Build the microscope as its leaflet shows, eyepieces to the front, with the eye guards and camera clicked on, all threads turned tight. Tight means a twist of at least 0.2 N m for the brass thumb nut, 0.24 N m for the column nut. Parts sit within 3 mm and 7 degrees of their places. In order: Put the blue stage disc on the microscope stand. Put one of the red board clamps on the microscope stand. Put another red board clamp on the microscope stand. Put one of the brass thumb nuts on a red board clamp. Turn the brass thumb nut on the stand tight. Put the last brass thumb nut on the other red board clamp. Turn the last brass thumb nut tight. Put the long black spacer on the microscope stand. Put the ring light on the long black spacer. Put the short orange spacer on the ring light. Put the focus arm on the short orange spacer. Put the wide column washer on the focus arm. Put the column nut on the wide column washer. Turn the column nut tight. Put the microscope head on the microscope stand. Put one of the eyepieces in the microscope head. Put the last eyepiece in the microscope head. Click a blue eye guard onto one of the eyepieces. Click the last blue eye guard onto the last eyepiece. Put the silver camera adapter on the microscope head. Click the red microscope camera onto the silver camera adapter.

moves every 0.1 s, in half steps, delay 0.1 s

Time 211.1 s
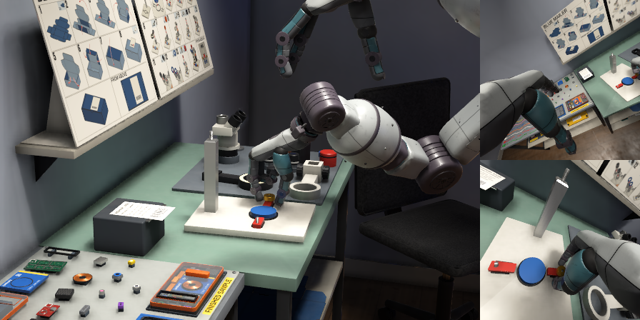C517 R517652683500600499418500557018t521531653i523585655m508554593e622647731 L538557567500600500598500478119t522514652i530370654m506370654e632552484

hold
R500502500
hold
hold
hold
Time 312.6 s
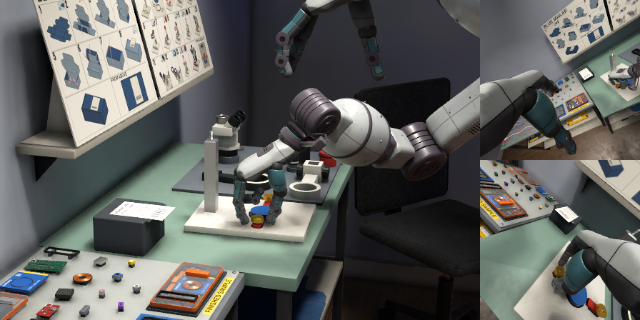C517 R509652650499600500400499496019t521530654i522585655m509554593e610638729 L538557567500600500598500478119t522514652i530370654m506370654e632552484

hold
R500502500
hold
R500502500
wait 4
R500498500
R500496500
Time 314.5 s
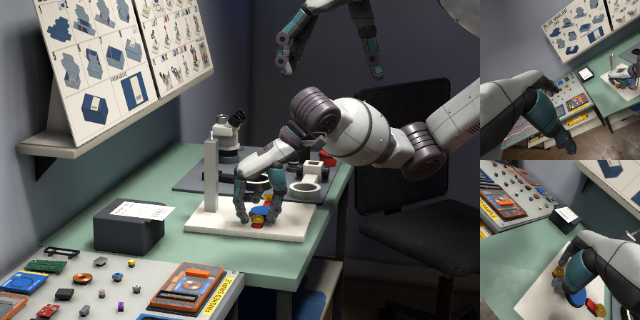C517 R509652650499600500400499496018t521531654i523584655m509554593e610638729 L538557567500600500598500478119t522514652i530370654m506370654e632552484

Rt500506500i501493500
Rt500501499i500497499
Rt500504498i501494498m500500499
Rt500508498i501490497m500499496
Rt501511497i502488496
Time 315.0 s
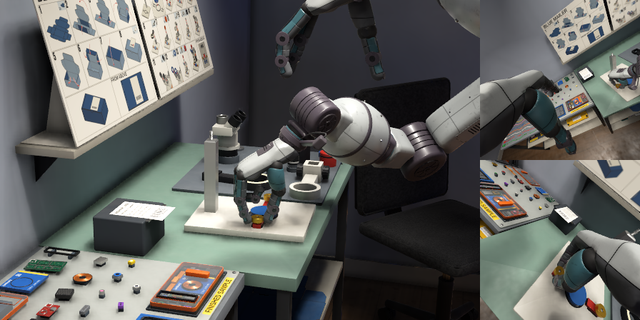C517 R509652650499600500400499496009t522536653i523579655m509554593e610638729 L537557567500600500598500478119t522514652i530370654m506370654e632552484

Ri502488497m500500496
Rm500500496
Rm500500496
Rm500500496
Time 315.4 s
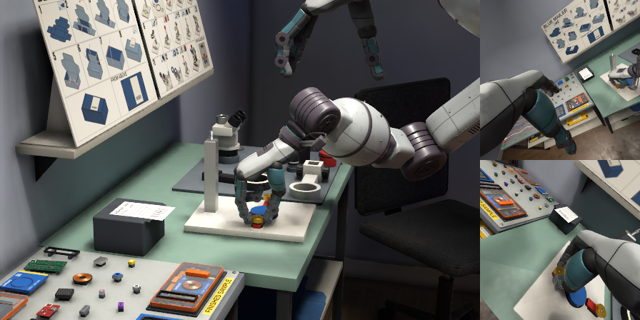C517 R509652650499600500400499496008t522538653i524578655m509554588e610638729 L537557567500600500598500478119t522514652i530370654m506370654e632552484

hold
Rm500500496
hold
Rm500500496
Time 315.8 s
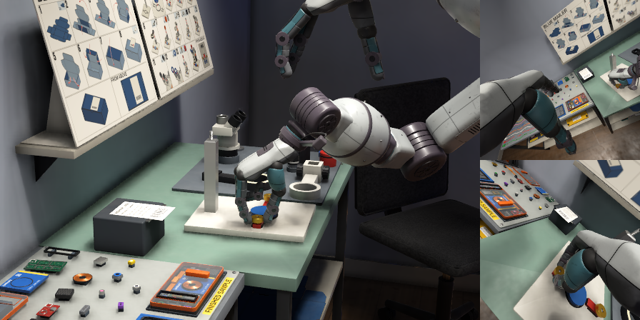C517 R509652650499600500400499496008t522537653i524578655m509554583e610638729 L537557567500600500598500478119t522514652i530370654m506370654e632552484

hold
Rm500501498
hold
hold
R500498500500506500500
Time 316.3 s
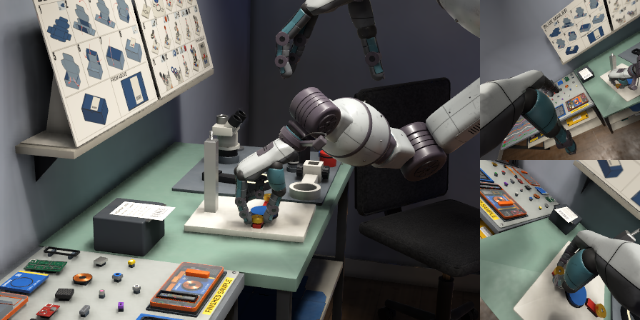C517 R509652650499600500400499496008t522538653i524578655m509555579e610638729 L537557567500600500598500478119t522514652i530370654m506370654e632552484

R500498500500518500500
R500500500500528500500
R501500498500534500500
R500498500500534500500
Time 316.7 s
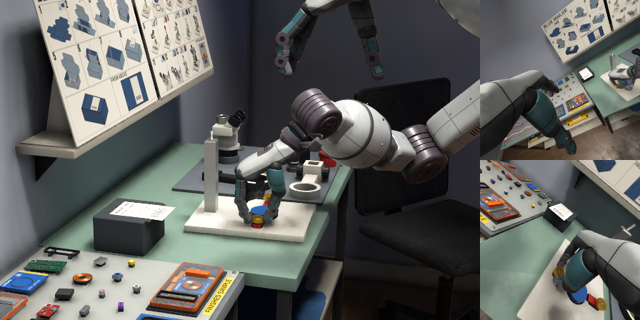C517 R509652650499600500401499510008t520537653i524577655m509555579e610639726 L538557567500600500598500478119t522514652i530370654m506370654e632552484

R500498500500534500500
R500500500500488500500
Rt506511498m500501500
hold
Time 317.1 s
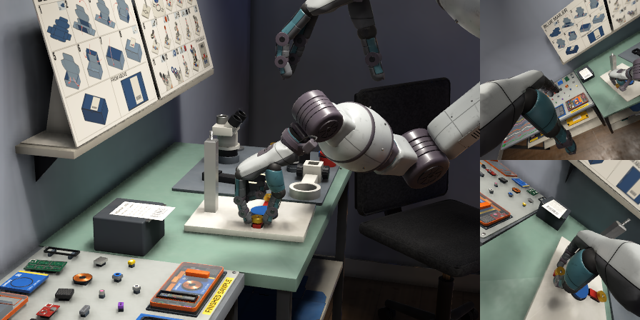C517 R509652650499600500401499516009t521537653i524577655m509555579e610640721 L537557567500600500598500478119t522514652i530370654m506370654e632552484

hold
Rt501511498
R500500500t500506499i500495499
R500500500t500500499i500501500
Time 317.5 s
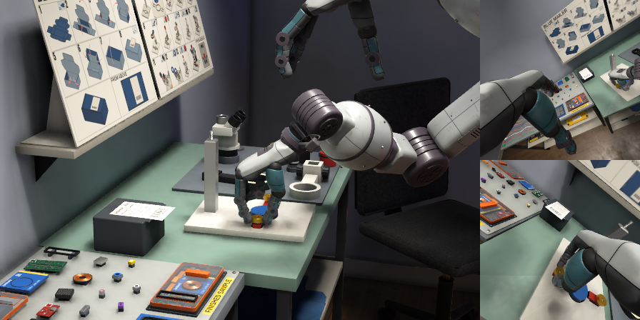C517 R509652650499600500401499514009t522537653i524577655m509556579e610640723 L538557567500600500598500478119t522514652i530370654m506370654e632552484

Rt500499500
hold
Rt501499500i500501500
hold
Rt501497500i500504500
Rt500497500i500503500
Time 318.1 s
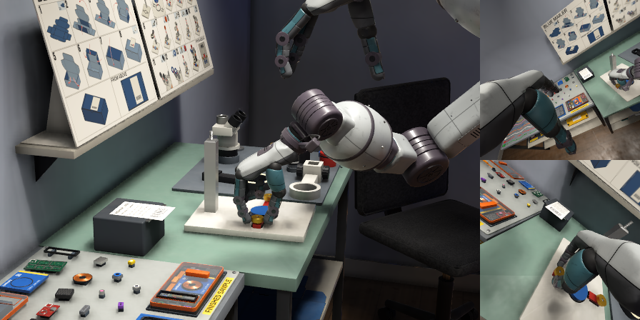C517 R509652650499600500401499514013t522534653i524580655m509556579e610640723 L538557567500600500598500478119t522514652i530370654m506370654e632552484

Rt499498500i499503500m500499503
Rt499500500m500498508
Rt499501500m500498509
Rm500500508
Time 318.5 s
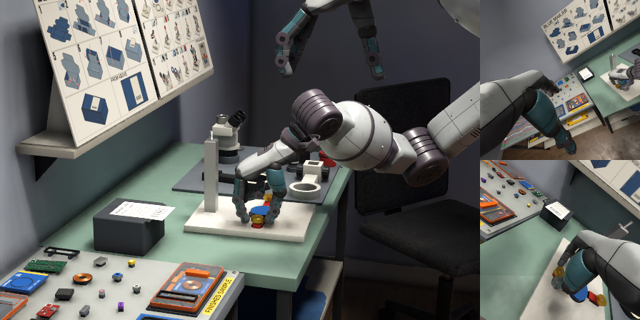C517 R509652650499600500401499514016t522532653i523583655m509554582e610640723 L538557567500600500598500478119t522514652i530370654m506370654e632552484

Ri500499499m500501506
Rm500500503
Rm500500502
hold
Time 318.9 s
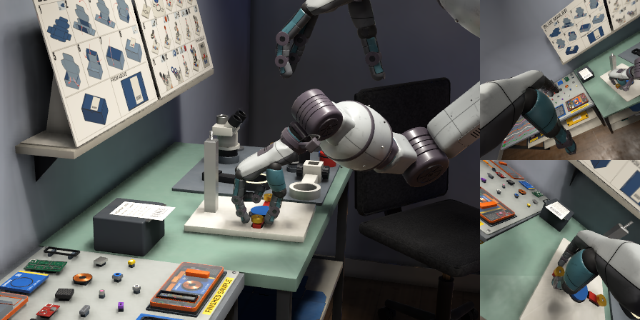C517 R509652650499600500401499514015t522533653i523582654m509554592e610640723 L538557567500600500598500478119t522514652i530370654m506370654e632552484

Rm500500501
R500500500500498500500
hold
R500500503500498500500
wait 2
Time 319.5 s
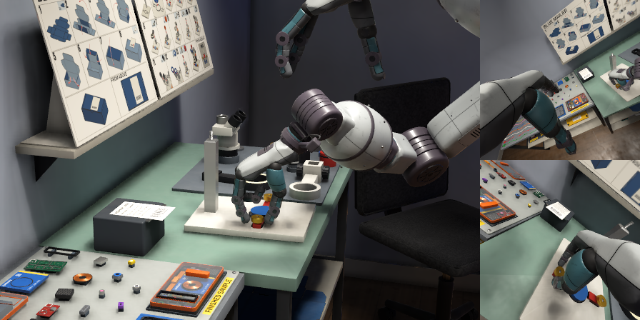C517 R509652650499600500401499513015t522533653i523583654m509554592e610640724 L538557567500600500598500478119t522514652i530370654m506370654e632552484

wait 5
Rt500504500i500498500
Rt500505500i500497500
Rt500505500i500497500
Rt500499500i500496500
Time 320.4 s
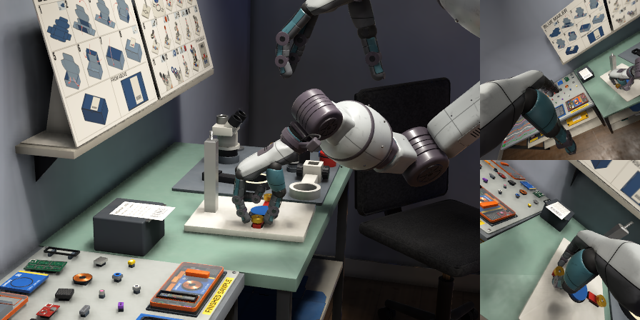C517 R509652650499600500401499513012t522535653i523581655m509554592e610640724 L538557567500600500598500478119t522514652i530370654m506370654e632552484

Rt500499500
Rt500504499i500499500
Rt501509498i501495498m500500497
Rt500508499i500496499m500499496
Rm500500496
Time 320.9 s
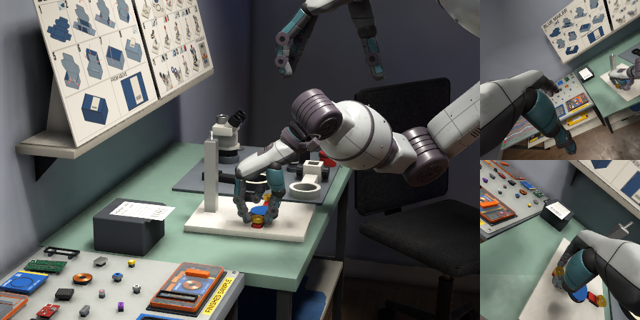C517 R509652650499600500401499513010t522536653i523579655m509554592e610640724 L537557567500600500598500478119t522514652i530370654m506370654e632552484

Rm500500496
Ri501495499m500500496
Rt501507498m500500496
Rm500500496
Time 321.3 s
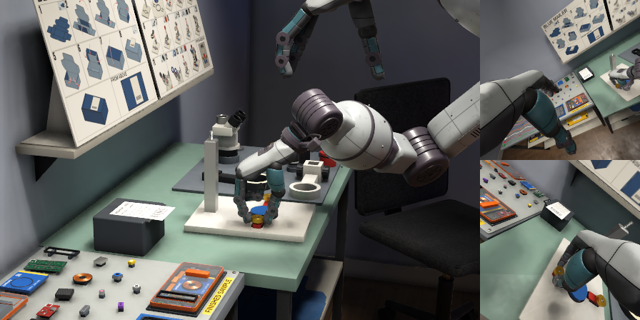C517 R509652650499600500401499513009t521537654i523579655m509554586e610640724 L538557567500600500598500478119t522514652i530370654m506370654e632552484

Rm500500496
Rt501508498i501494498
R500500500m500501497
Rt501509498
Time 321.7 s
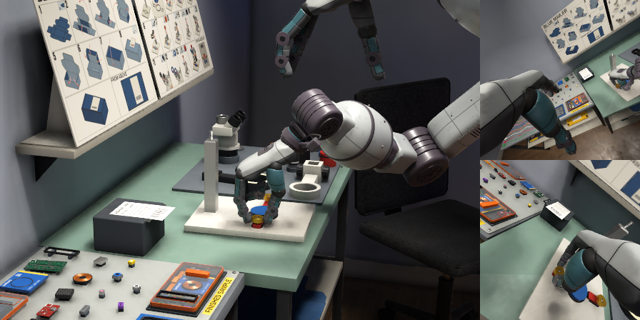C517 R509652650499600500401499513009t521537653i524579654m509554581e610640724 L538557567500600500598500478119t522514652i530370654m506370654e632552484

Rm500502498
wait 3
R500500500t500504499i500497499
Rt500499500i500499500
Ri500501500
Rt500499500
Ri500501500
Rt500499500i500501500
Rt500498500i500501500
Ri500501500
Rt500498500m500499504
Rm500500507
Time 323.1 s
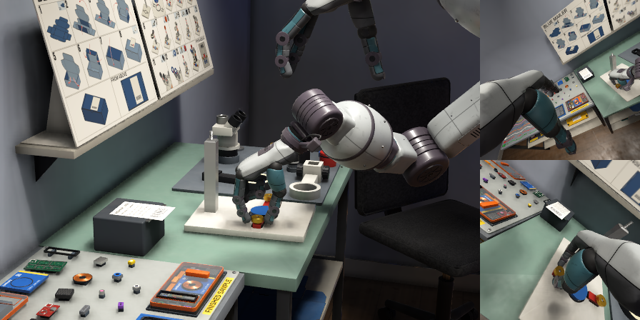C517 R509652650499600500401499513014t521534653i524582655m509556579e610640724 L538557567500600500598500478119t522514652i530370654m506370654e632552484

Rm500500507
Ri499501500m500500507
Rm500500503
R500500500500488500500m500500503
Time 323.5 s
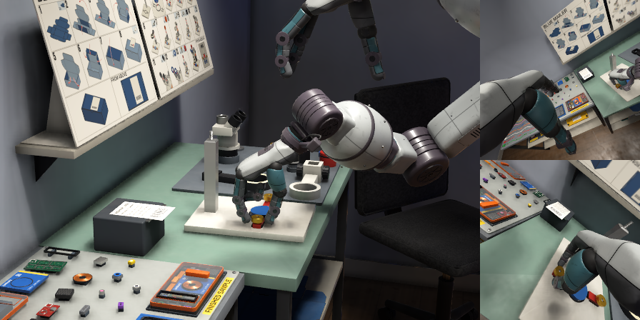C517 R509652650499600500401499513015t521533653i523582655m509555587e610640724 L538557567500600500598500478119t522514652i530370654m506370654e632552484

R500500500500466500500m499500503
R499500502500448500500
R499500502500444500500m500500502
R499500502500446500500m500499502
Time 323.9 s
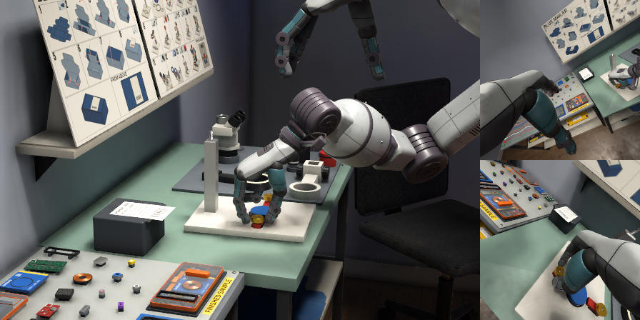C517 R510652650500600500400500493015t521533653i523583655m508555591e611639729 L538557567500600500598500478119t522514652i530370654m506370654e632552484

R500500500498448499500
R499500502498450499500
R499500502498450499500
R499500502500452500500
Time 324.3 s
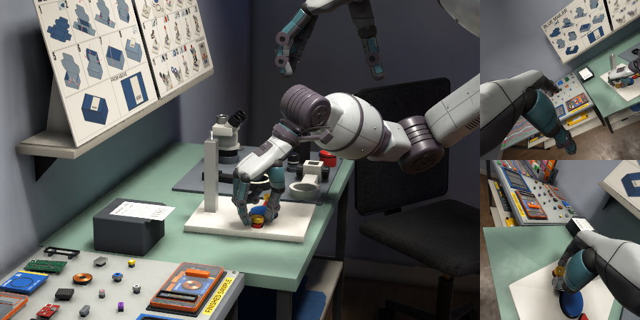C517 R509652650500600501410500457015t521533653i523583655m508554593e610635736 L538557567500600500598500478119t522514652i530370654m506370654e632552484

R500500500498454499500
R500500500498454499500
R500500500498454499500
R499502502500452500500
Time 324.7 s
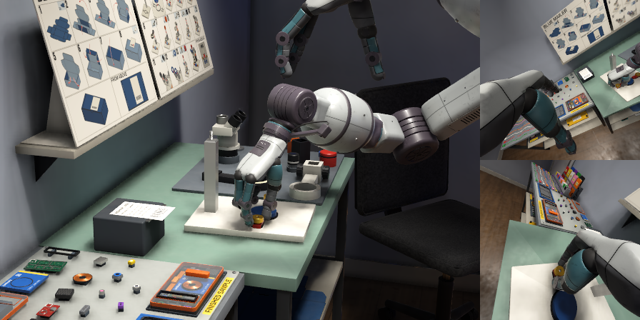C517 R509652650500600501428500430015t522533653i523583655m508554593e607631740 L538557567500600500598500478119t522514652i530370654m506370654e632552484

R497500500500450500500
R496500502500448500500t496502499
R499500502500508500500
Rt491503499
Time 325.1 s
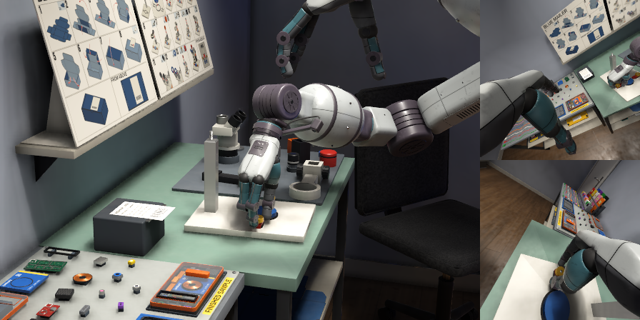C517 R510652650500600501456500410017t528531654i523583655m508554593e603626741 L538557567500600500598500478119t522514652i530370654m506370654e632552484

Rt490503499
Rt493503499
hold
R494500501t493500499i500503500
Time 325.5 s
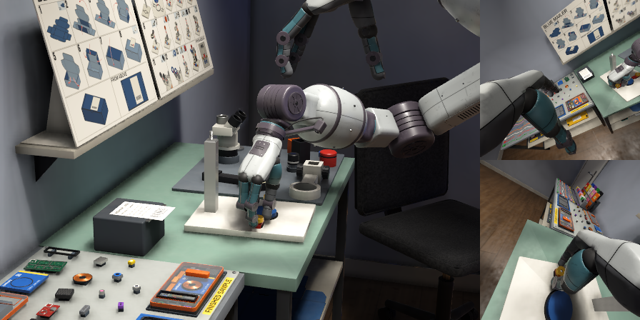C517 R510652650500600501445501417016t523532653i523583655m508554593e605628741 L538557567500600500598500478119t522514652i530370654m506370654e632552484

R494500501500502500500t492496499i499506500
R496500502500506500500t492492499i499509500
R496500502500508503500t492491499
R498500503500508503500t492492499
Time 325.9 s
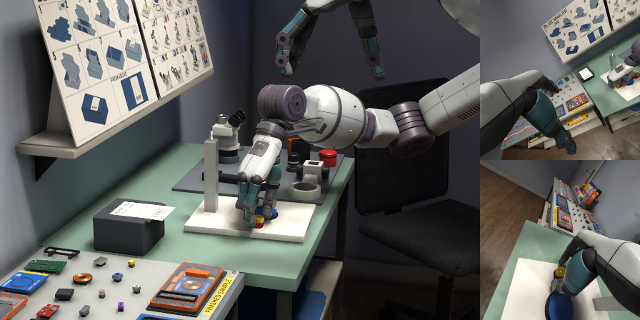C517 R510652650500600500442501418025t520526653i522590655m508554593e605628741 L538557567500600500598500478119t522514652i530370654m506370654e632552484

R499500502500508500500t500496500
R500500500500508500500t503498501
R500502500500508500500
R500502500500508500500t503499501
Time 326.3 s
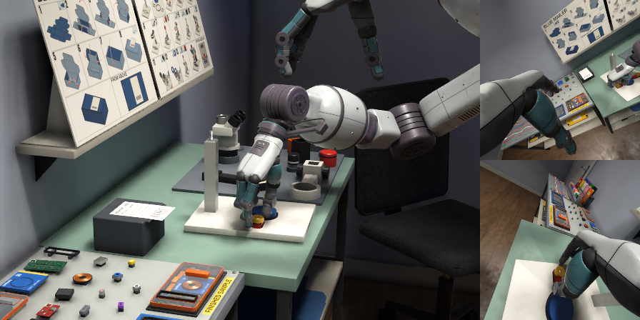C517 R510652650499600501438500422031t518522653i522592655m508554593e606629741 L537557567500600500598500478119t522514652i530370654m506370654e632552484

R500500500500508500500t503501500
R500500500500506500500t502502500
hold
hold
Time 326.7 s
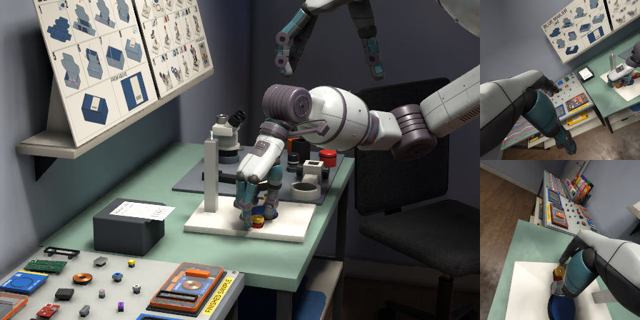C517 R510652650500600501434500425030t521523653i522592655m508554593e607630741 L538557567500600500598500478119t522514652i530370654m506370654e632552484

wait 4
R500500500500492500500
R500500500500474500500
R499500502500458500500
R499502502500452500500
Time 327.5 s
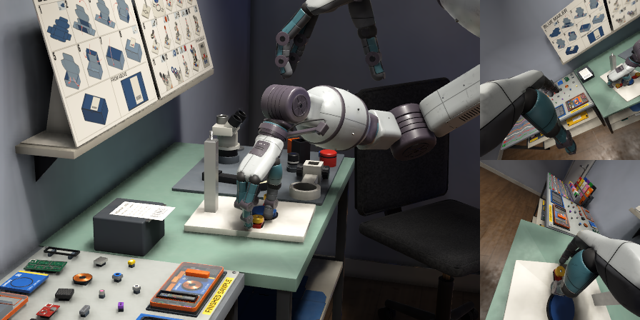C517 R510652650500600501440500420029t521523653i522592655m508554593e606629741 L538557567500600500598500478119t522514652i530370654m506370654e632552484

R497502500501448498500
R497502500501444498500
R497502500501442498500
R497504500500442500500
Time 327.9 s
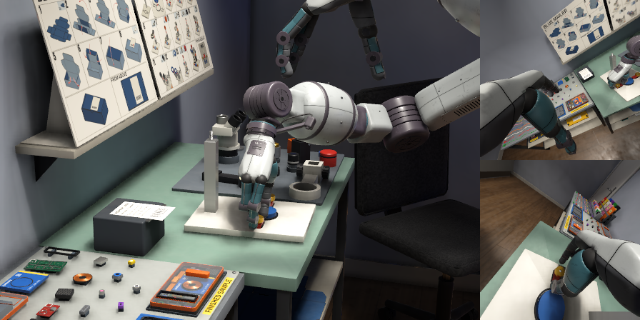C517 R510652650499600501472501404028t522524653i522592655m508554593e601623740 L538557567500600500598500478119t522514652i530370654m506370654e632552484

R499502502500442500500t499498500
R499502502501442498500t498497500
R499502502501442498500
R498502499501442498500
